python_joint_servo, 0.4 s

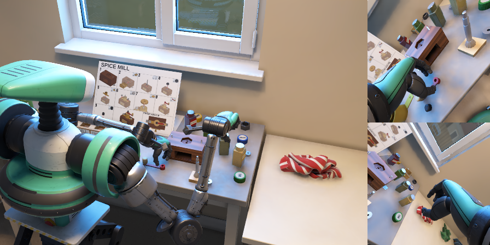R joints 9 36 38 131 52 -88 -20, 435 -419 253, 41 -20 -89, 89 29 35, 20, tips 15 22 124, 15 71 125, 7 43 74, -10 41 66, -22 39 60. L joints 73 4 -88 97 32 -88 78, 420 -148 46, 0 5 -100, -98 22 1, 35, tips 15 -22 124, 24 -72 126, 6 -72 125, -10 -40 66, -21 -39 60. Torso joints 279. Base. Camera -641 -740 1064, 75 35 -57, 42 -91 0
right.servo_j([0.164, 0.630, 0.666, 2.295, 0.902, -1.543, -0.344])
right.gripper.move(0.020)
right.move_thumb(0.015, 0.022, 0.124)
right.move_index(0.015, 0.071, 0.125)
right.move_middle(0.007, 0.043, 0.074)
right.move_ring(-0.010, 0.041, 0.066)
right.move_little(-0.022, 0.039, 0.060)
left.servo_j([1.273, 0.063, -1.544, 1.689, 0.554, -1.536, 1.369])
left.gripper.move(0.035)
left.move_thumb(0.015, -0.022, 0.124)
left.move_index(0.024, -0.072, 0.126)
left.move_middle(0.006, -0.072, 0.125)
left.move_ring(-0.010, -0.040, 0.066)
left.move_little(-0.021, -0.039, 0.060)
torso.move(0.279)
base.move(0.000, 0.000, 0.000)

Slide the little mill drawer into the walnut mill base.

right.servo_j([0.165, 0.632, 0.666, 2.297, 0.903, -1.544, -0.341])
right.move_thumb(0.015, 0.023, 0.124)
right.move_middle(0.007, 0.043, 0.075)
right.move_little(-0.021, 0.039, 0.059)
left.servo_j([1.367, 0.094, -1.451, 1.788, 0.644, -1.638, 1.347])
left.move_little(-0.021, -0.039, 0.059)
torso.move(0.278)
